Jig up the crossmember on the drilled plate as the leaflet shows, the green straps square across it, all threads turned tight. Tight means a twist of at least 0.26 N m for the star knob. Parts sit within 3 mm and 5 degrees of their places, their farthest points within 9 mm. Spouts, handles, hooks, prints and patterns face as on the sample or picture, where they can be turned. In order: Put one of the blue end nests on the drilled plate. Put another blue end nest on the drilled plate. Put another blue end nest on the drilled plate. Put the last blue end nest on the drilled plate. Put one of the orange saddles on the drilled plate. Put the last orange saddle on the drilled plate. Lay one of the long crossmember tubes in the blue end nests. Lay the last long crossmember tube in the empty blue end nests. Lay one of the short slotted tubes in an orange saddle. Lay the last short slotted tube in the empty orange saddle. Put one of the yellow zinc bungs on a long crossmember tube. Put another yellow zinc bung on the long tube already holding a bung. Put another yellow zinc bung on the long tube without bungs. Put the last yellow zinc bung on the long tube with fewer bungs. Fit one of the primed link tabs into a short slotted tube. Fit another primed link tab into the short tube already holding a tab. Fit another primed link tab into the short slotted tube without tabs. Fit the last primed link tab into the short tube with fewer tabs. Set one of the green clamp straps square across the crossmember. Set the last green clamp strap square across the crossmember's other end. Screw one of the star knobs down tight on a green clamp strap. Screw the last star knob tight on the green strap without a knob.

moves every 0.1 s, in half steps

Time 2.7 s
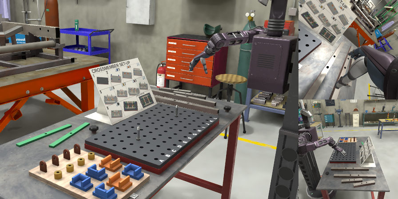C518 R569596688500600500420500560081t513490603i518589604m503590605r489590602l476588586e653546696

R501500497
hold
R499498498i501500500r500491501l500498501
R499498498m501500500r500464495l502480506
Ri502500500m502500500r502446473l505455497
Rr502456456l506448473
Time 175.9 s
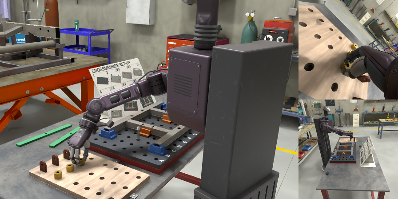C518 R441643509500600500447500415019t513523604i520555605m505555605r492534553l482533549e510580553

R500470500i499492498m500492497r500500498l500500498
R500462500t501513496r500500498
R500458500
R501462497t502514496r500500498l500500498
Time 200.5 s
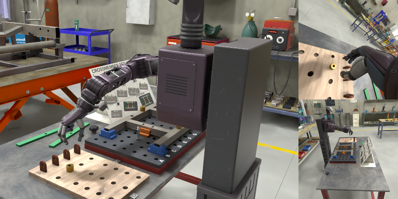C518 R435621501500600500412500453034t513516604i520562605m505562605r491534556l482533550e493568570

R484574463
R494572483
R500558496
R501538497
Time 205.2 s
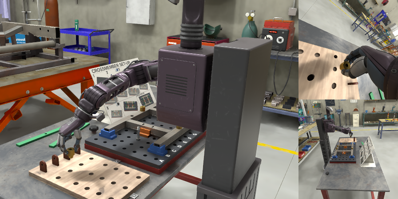C518 R435626500500600500412500453018t513523604i520554605m505553605r492536547l482535543e492572567

R540442579e557450568
R548464595e576460573
R553484604499500498500e588468570
R552494606
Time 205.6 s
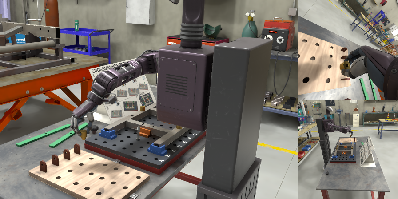C518 R444618518500600500412500453018t513523604i520554605m505553605r492536547l482535543e506564581

R552498606499500498500
R552500606
R552500606
R551498605
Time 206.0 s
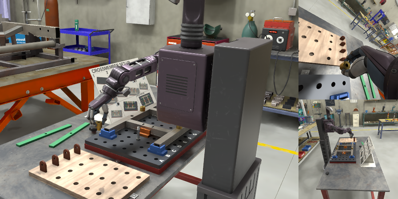C518 R454618540500600499412500453018t513523604i520554605m505553605r492536547l482535543e527560591

R551498605499500498500
R551498605e588478513
R552500606t502513496
R552498606
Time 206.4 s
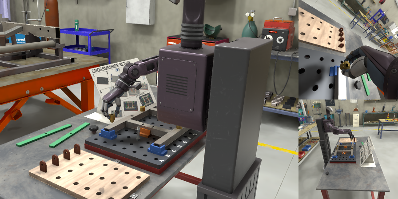C518 R464617561501600498411500454018t513523604i520554605m505553605r492536547l482535543e545557594

R552500606
R552500606499500498500
R551502605
R548504600
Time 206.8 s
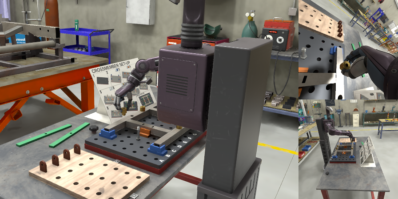C518 R475618583501600497411500454018t513523604i520554606m505553605r492536547l482535543e558557593

R541510585
R533516569
R520522544
R511522521
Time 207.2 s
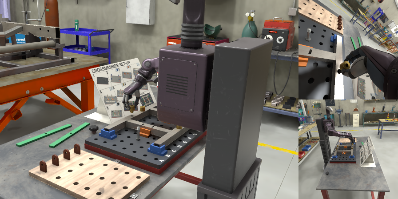C518 R482621597501600497411500454018t513523604i520554605m505553605r492536547l482535543e561558592

R503518505
R500510500
hold
hold
